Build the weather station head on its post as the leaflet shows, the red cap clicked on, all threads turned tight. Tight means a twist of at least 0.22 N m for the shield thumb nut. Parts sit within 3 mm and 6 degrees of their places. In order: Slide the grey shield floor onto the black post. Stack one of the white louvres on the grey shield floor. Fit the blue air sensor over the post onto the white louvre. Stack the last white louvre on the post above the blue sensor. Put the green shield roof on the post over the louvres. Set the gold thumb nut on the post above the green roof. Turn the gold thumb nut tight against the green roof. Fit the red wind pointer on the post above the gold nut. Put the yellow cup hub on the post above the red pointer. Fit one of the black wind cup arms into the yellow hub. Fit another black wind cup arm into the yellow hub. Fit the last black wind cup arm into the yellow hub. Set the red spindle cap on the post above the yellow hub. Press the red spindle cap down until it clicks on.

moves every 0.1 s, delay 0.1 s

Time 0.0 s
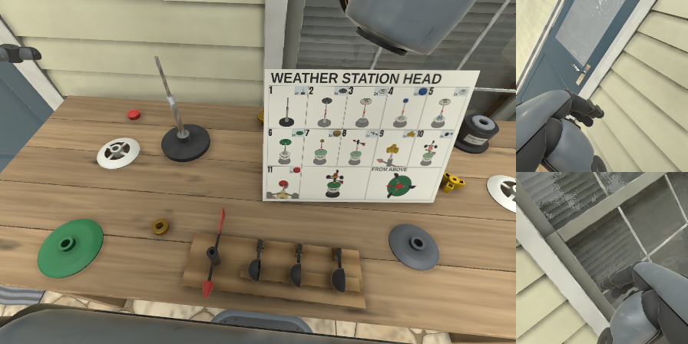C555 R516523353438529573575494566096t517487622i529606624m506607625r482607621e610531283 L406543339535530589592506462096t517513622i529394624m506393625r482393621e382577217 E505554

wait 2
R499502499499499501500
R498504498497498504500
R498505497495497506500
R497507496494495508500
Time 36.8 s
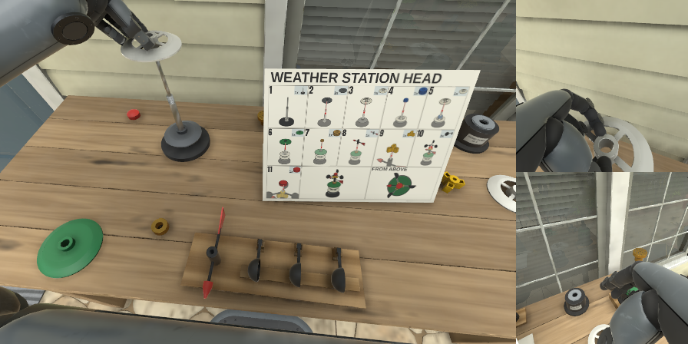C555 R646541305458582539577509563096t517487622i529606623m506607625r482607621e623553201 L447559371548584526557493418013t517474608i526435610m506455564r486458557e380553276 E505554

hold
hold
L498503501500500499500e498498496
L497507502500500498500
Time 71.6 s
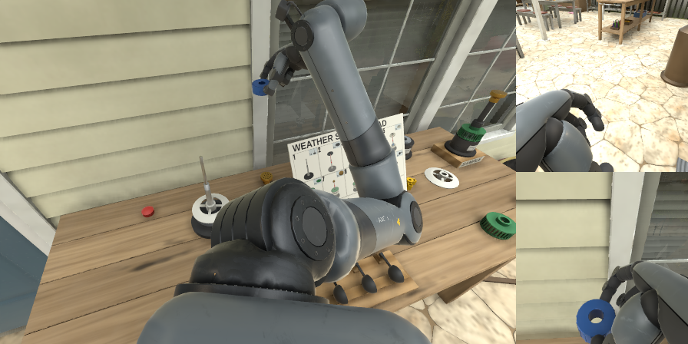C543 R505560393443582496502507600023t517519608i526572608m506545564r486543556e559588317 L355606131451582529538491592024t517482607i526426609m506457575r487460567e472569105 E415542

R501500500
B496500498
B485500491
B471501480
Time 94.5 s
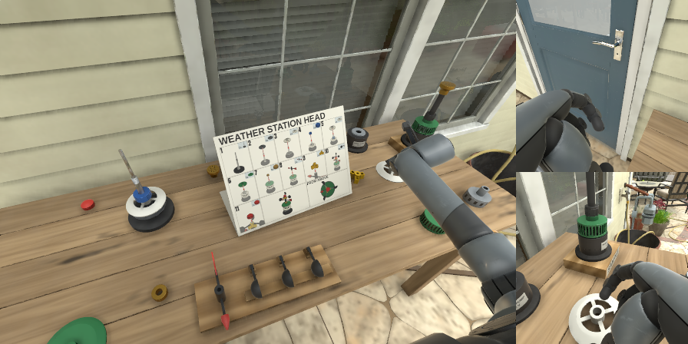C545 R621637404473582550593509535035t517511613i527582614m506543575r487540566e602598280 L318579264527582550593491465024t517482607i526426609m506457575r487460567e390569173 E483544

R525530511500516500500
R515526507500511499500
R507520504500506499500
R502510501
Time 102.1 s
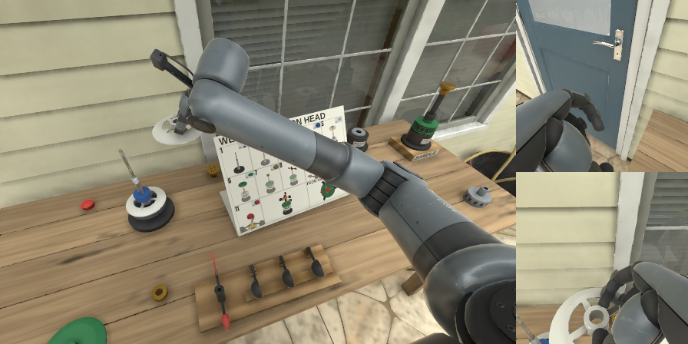C545 R453575367443582493499508600013t517526608i526565609m506545564r486543556e559580320 L318579264527582550593491465024t517482607i526426609m506457575r487460567e390569173 E483544

R446499500500491501500
R446502501500490501500
R450505502500489501500
R456509502500489501500
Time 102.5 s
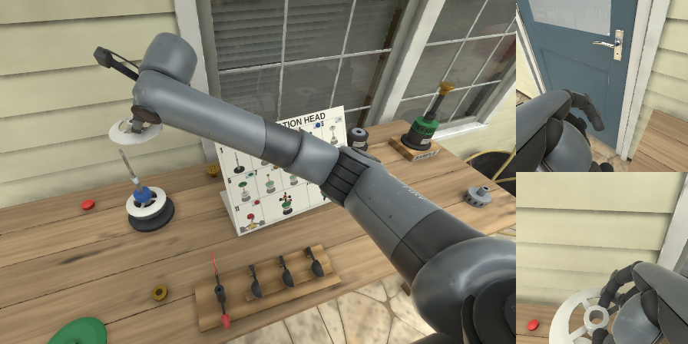C545 R429575366445582484485509598013t517526608i526565609m506545564r486543556e541574323 L318579264527582550593491465024t517482607i526426609m506457575r487460567e390569173 E483544

R466515502501489501500
R477521502500489501500
R489523502500492501500
R497523502500496501500
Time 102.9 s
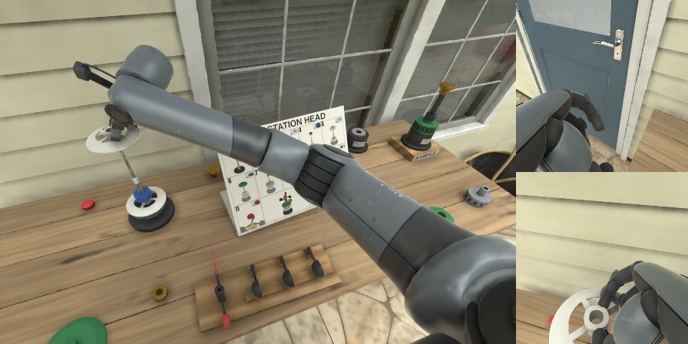C545 R417581366448582476470509595013t517526608i526565609m506545564r486543556e529571321 L318579264527582550593491465024t517482607i526426609m506457575r487460567e391569173 E483544

R501516502t502507497i499492496
R501506501t502504498i500495498m500500499
Rt502503498
Rm500500501r500499501
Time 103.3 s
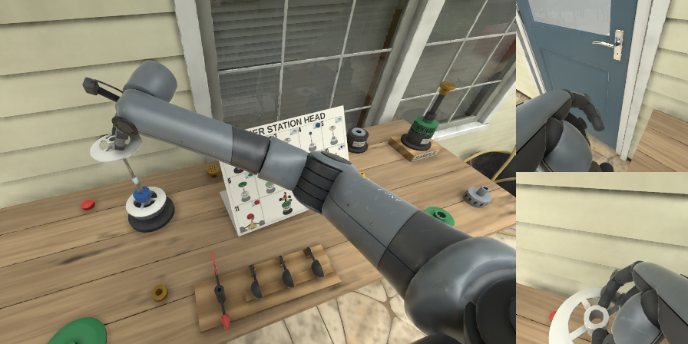C545 R415588367449582474467509594013t518526608i526565609m506545564r486543556e529574320 L318579264527582550593491465024t517482607i526426609m506457575r487460567e390569173 E483544

Rm500500501
hold
hold
R501502500
R502505501501500500500e504500501
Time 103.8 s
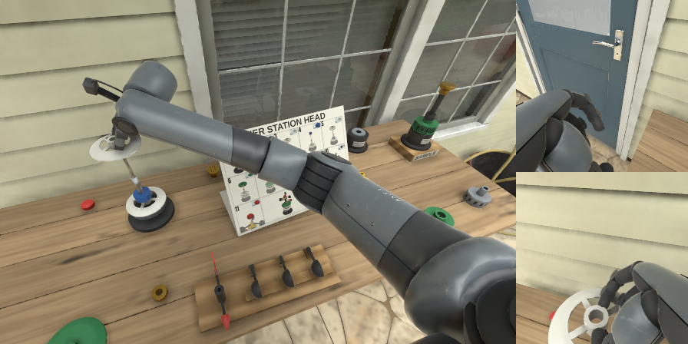C545 R415588367449582474467508594013t518525608i526565610m506545564r487542557e529574320 L318579264527582550593491465024t517482607i526426609m506457575r487460567e390569173 E483544

R502510501
R502514501501500499500
R501521500
R500527500
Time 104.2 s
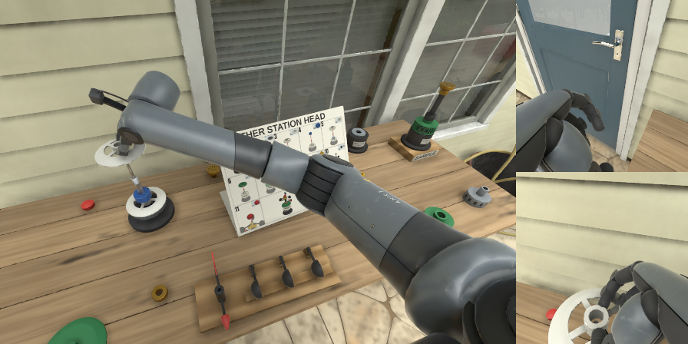C545 R416593367449583476467507594013t518525608i526565610m506545564r487542557e530575320 L318579264527582550593491465024t517482607i526426609m506457575r487460567e390569173 E483544

R500532500
R500533500
R500531500
R500525500
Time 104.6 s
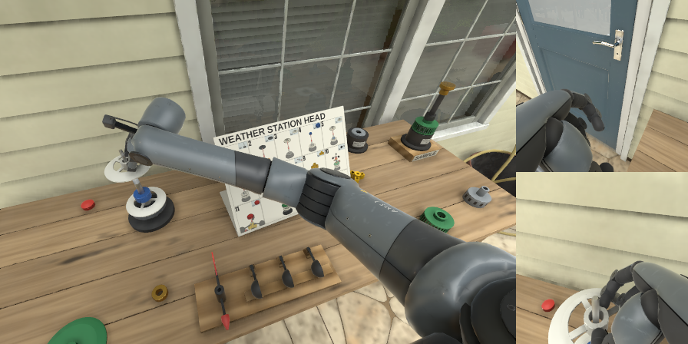C545 R416607367449583475467508594013t518525608i526565610m506545564r487542557e530581318 L318579264527582550593491465024t517482607i526426609m506457575r487460567e390569173 E483544

R500517499
R501511500
R501506500
R500505500
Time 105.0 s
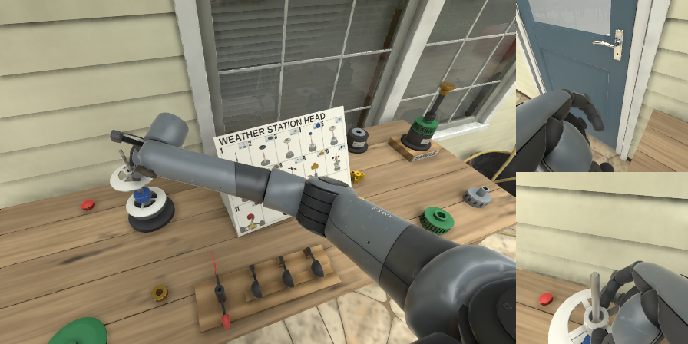C545 R416614367449583476467508594013t518525608i526565610m506545564r487542557e530585316 L318579264527582550593491465024t517482607i526426609m506457575r487460567e390569173 E483544

R500505500
R500505500
hold
hold
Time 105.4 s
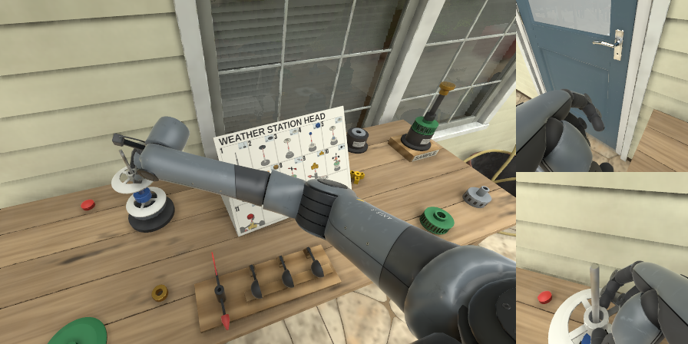C545 R416616367449583476467507594013t518525608i526565610m506545564r487542557e530585315 L318579264527582550593491465024t517482607i526426609m506457575r487460567e390569173 E483544

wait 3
R500500499
hold
R501500499
hold
Rt500503498
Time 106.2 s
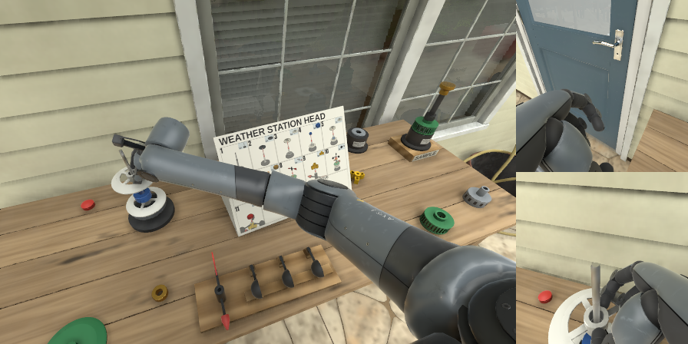C545 R416616367449583476467507594013t518526608i526565610m506545564r487542557e530586315 L318579264527582550593491465024t517482607i526426609m506457575r487460567e390569173 E483544

hold
R500504500
R500509500e501501500
R501516500e501504499
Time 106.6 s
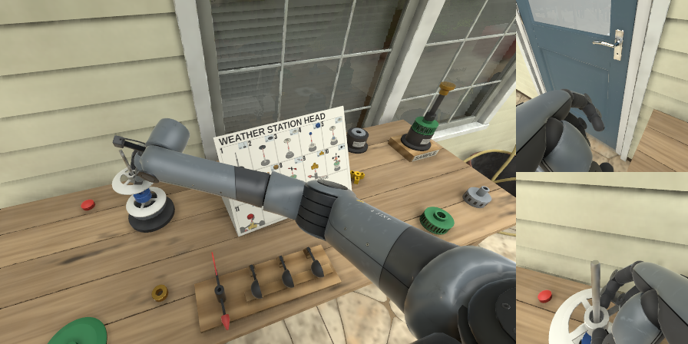C545 R416617367449583476467507594013t518526608i526565610m506545564r487542557e530586315 L318579264527582550593491465024t517482607i526426609m506457575r487460567e390569173 E483544

R501522500e500507496
R500523499e499507495
R500520499t500504498i499493497
R501514500t500505498i499492496
